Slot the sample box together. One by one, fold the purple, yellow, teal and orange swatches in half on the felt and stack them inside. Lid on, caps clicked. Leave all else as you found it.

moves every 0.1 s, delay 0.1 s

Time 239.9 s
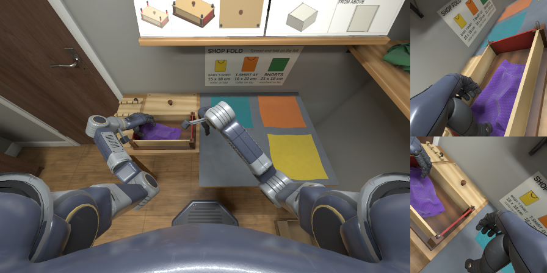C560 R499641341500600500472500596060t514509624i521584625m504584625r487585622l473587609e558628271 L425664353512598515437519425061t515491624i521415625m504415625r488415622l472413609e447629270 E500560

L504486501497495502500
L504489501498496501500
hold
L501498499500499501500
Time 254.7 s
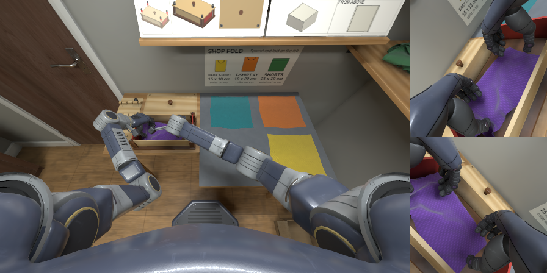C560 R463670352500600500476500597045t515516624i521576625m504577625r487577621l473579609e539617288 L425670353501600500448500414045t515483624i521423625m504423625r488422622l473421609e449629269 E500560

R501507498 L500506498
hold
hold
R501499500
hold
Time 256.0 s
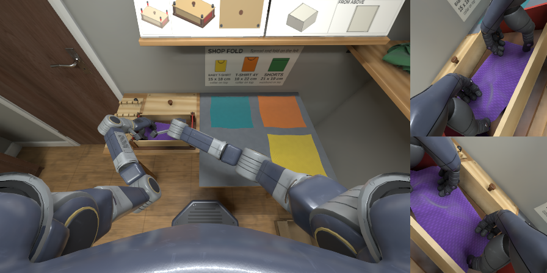C560 R462676352500600500475500597045t515516624i521576625m504577625r487577621l473579609e538618287 L425676352500600500448500414045t515483624i521423625m504423625r488422622l473421609e449630268 E500560

hold
Rt500505500i500496500m500496500r500496500l500496500 Lt500496500i500504500m500504500r500505500l500504500
Rt500506500i500495500m500495500r500495500l500495500 Lt500495500i500505500m500505500l500505500
R500500499i500495500l500495500 Lr500506500l500505500
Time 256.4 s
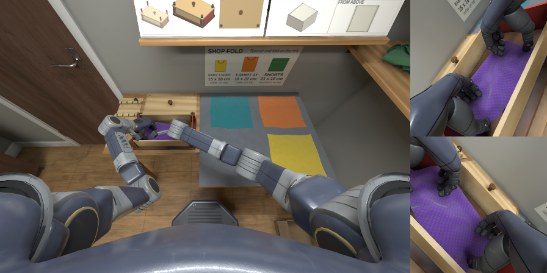C560 R462676352500600500475500597042t515518624i521575625m504575625r487576621l473577609e538618287 L425676352500600500448500414042t515482624i521425625m504425625r488424622l473423609e449630268 E500560

Rt500504500i500495500m500495500r500495500l500495500 Lt500496500i500505500m500505500r500506499l500505500
Rt500504500i500495500m500495500r500496500l500495500 Lt500496500i500505500m500505500r500506500l500505500
Ri500495500m500495500r500496500l500495500 Lt500496500i500505500m500505500r500506500l500505500
Rt500504500i500494500m500495500r500496500l500495500 Lt500495500i500505500m500505500r500505500l500505500
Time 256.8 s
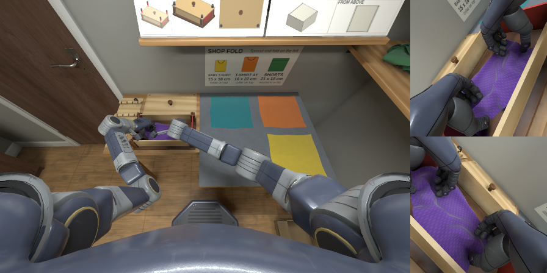C560 R462676352500600500475500597031t515523624i521569626m504569625r487570621l472571609e538618287 L425676352500600500448500414032t515478624i521430626m504431625r488432622l472429609e449630268 E500560

Rt500504500i500494500m500495500r500496500l500495500 Lt500495500i500506500m500505500r500506500l500505500
Rt500504500i500494500m500495500r500496500l500495500 Lt500495500i500506500m500505500r500506500l500505500
Rt500504500i500494500m500495500r500496500l500495500 Lt500495500i500506500m500505500r500505500l500505500
Rt500505500i500493500m500495500r500496500l500495500 Lt500495500i500506500m500505500r500506500l500505500
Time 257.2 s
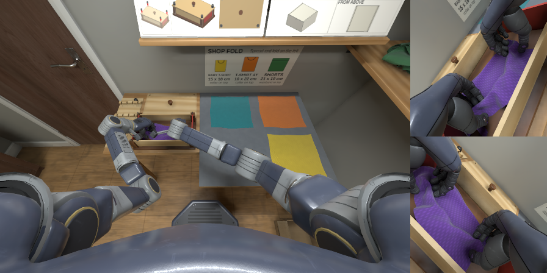C560 R462676352500600500475500597022t515527624i522563626m504563625r487565621l472565609e538618287 L425676353501600500448500414021t515473625i521436626m504437625r488439622l472435609e449630268 E500560

Rt500505500i499493499m500495500r500496500l500495500 Lt500495500i500506500m500505500r500506500l500505500
Rt500505500i499492499m500495500r500496500l500495500 Lt500494500i500507500m500505500r500506500l500505500
Rt500505500i500493499m500495500r500496500l500495500 Lt500494500i500507500m500505500r500506500l500505500
Rt500505500i500494500m500495500r500496500l500495500 Lt500494500i500508499m500506500r500506500l500505500
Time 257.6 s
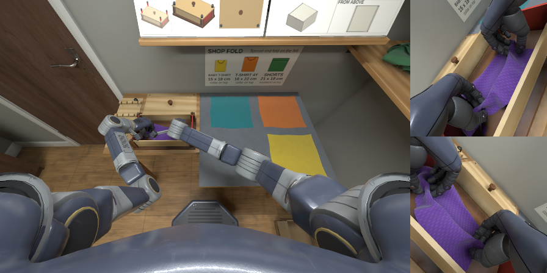C560 R462676352500600500475500597010t515532625i521556626m504557625r487560621l472559609e538618287 L425676353501600500448501414010t515467625i521442626m504442626r487445622l472441609e449630268 E500560

Rt500505500i500494500m500495500r500495500l500495500 Lt500494500i500509499m500506500r500506500l500505500
Rt500506500i500494499m500495500r500495500l500495500 Lt500494499i500508498m500506499r500505499l500505500
Rt500506500i500494499m500494500r500495500l501495500 Lt500492499m500507499l500505500
Rt500507499m500494499r500495500l501496500 Lt500495499m500507499l500505500
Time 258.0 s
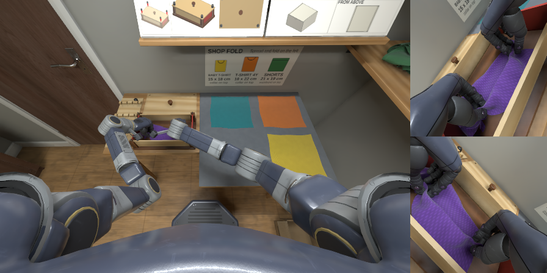C560 R462676352500600500475500597001t515535625i522551626m504553626r487554621l472553609e538618288 L425676353501600500448500414001t515464625i521448626m504447626r487452622l472447609e449630268 E500560

Rt501510497i499495498m500497498r500493500 Lt501489497i499505498m500503498
Rt502526491i498487495m500492496 Lt502475490i498514495m501507496
Rt504538482i497481491m501489494l500499500 Lt504462482i497520491m501510494
Rt505541479i497479489m501487493 Lt505460479i498523489m502512494
